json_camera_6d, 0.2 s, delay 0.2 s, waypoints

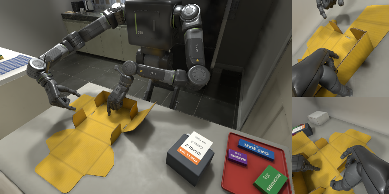R -325 21 692, 74 42 53, 9 71 -70, 47, tips 15 4 124, 15 89 124, 6 44 74, -10 40 66, -21 39 59. L -144 58 781, 6 77 64, 73 -47 50, 67, tips 16 8 123, 15 -104 124, 6 -44 74, -10 -40 66, -22 -39 60. Base. Camera 537, -3 -79 -62
{"right": {"position": [-0.325, 0.021, 0.692], "rotation": [0.666, -0.563, -0.490, 0.091, 0.713, -0.695], "gripper": 0.047, "thumb": [0.015, 0.004, 0.124], "index": [0.015, 0.089, 0.124], "middle": [0.006, 0.044, 0.074], "ring": [-0.010, 0.040, 0.066], "little": [-0.021, 0.039, 0.059]}, "left": {"position": [-0.144, 0.058, 0.781], "rotation": [-0.681, -0.433, 0.591, 0.730, -0.469, 0.497], "gripper": 0.067, "thumb": [0.016, 0.008, 0.123], "index": [0.015, -0.104, 0.124], "middle": [0.006, -0.044, 0.074], "ring": [-0.010, -0.040, 0.066], "little": [-0.022, -0.039, 0.060]}, "base": [0.000, 0.000, 0.000]}

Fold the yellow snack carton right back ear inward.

{"right": {"position": [-0.332, 0.026, 0.686], "rotation": [0.589, -0.517, -0.621, -0.012, 0.762, -0.647], "gripper": 0.047, "thumb": [0.015, 0.004, 0.124], "index": [0.015, 0.089, 0.125], "middle": [0.006, 0.044, 0.074], "ring": [-0.010, 0.041, 0.065], "little": [-0.022, 0.039, 0.059]}, "left": {"position": [-0.140, 0.067, 0.790], "rotation": [-0.678, -0.437, 0.590, 0.729, -0.501, 0.467], "gripper": 0.052, "thumb": [0.015, 0.007, 0.123], "index": [0.018, -0.091, 0.127], "middle": [0.006, -0.044, 0.075], "ring": [-0.010, -0.040, 0.066], "little": [-0.021, -0.039, 0.060]}, "base": [0.000, 0.000, 0.000]}
